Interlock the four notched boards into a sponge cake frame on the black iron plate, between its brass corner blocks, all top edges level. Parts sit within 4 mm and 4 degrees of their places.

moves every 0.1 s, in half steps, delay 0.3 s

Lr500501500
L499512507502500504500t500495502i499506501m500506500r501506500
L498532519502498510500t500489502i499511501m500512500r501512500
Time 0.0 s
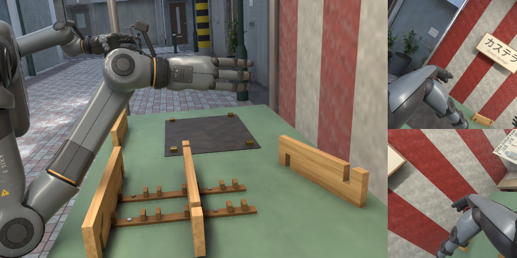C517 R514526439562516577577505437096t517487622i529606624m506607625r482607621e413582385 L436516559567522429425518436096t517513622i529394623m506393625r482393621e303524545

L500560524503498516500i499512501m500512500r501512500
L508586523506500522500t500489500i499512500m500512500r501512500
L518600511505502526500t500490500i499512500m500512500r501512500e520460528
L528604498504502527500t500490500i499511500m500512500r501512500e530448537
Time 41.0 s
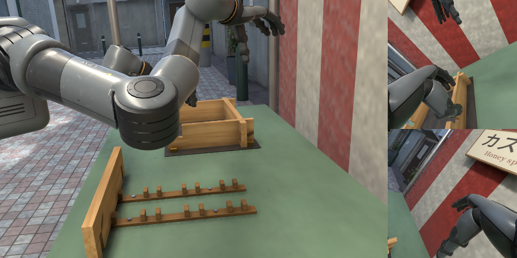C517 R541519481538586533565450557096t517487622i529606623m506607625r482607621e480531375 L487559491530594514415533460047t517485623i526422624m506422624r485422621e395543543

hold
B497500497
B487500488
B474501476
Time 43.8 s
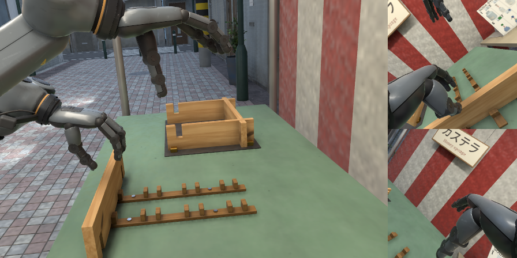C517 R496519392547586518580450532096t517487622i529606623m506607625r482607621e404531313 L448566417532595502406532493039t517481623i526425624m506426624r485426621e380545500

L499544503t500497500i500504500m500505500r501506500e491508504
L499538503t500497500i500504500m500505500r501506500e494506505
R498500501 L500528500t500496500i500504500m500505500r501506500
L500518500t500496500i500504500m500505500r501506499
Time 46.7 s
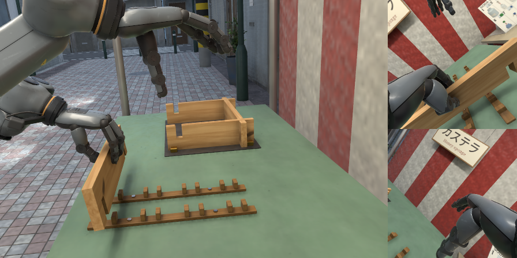C517 R497519393547586518580450532096t517487622i529606623m506607625r482607621e404531313 L450566425532595502405532494012t517471623i524443624m506442624r486441621e376544506

L526484603501500502500e457474555
L526484603501500502500t505466486r500505498e457472551
L528484604501500502500e459470545
L528484604499500503500e461468540
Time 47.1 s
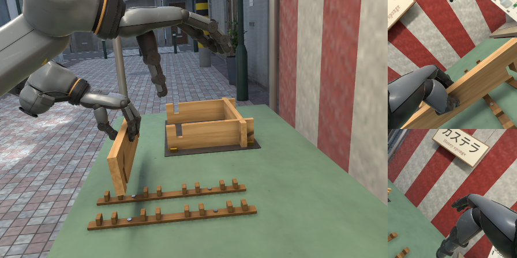C517 R497519393547586518580450532096t517487622i529606623m506607625r482607621e404531313 L456562448529596502405529494012t517471623i524443624m506442624r486441621e367539521

L526484605499500503500
L526486605501500502500
L526486605501500502500
L526484605501500502500
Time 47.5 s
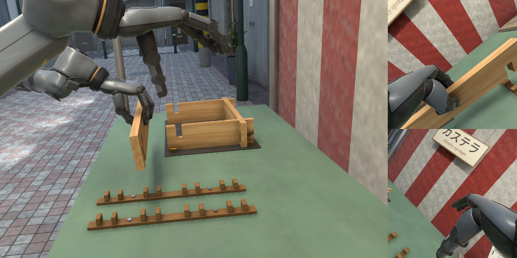C517 R497519393547586518580450532096t517487622i529606623m506607625r482607621e404531313 L461559470528596502404528495012t517472623i524443624m506443624r486443620e358533530

L526482605501500502500
L526484603501500502500e489464514
L526484605499500503500
L526484605499500503500
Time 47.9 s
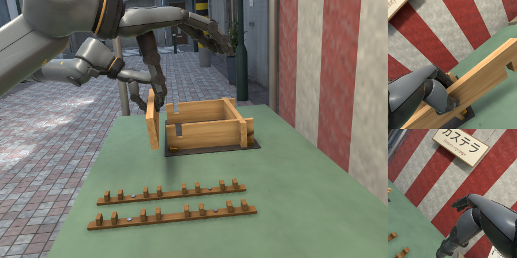C517 R497519393547586518580450532096t517487622i529606623m506607625r482607621e404531313 L467556493526597502404526495012t517472623i524443624m506443624r486443620e352527536

L526484605501502502500
L527484602501502502500m500510496r500503499
L527488602501500502500
L524504595501500502500
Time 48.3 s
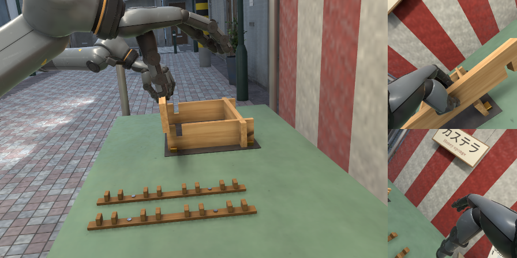C517 R497519393547586518580450532096t517487622i529606623m506607625r482607621e404531313 L473553516524597501403524495012t517472623i524443624m506443624r486443620e351520538

L520520581501500502500
L511532548
L504534518
L498524501
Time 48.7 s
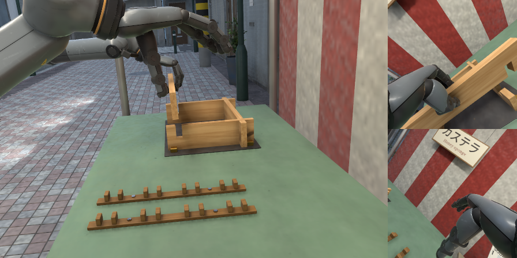C517 R497519393547586518580450532096t517487622i529606623m506607625r482607621e404531313 L479552538522597501403522496012t517472623i524443624m506443624r486443620e355517537

hold
hold
hold
L499500503499500503500
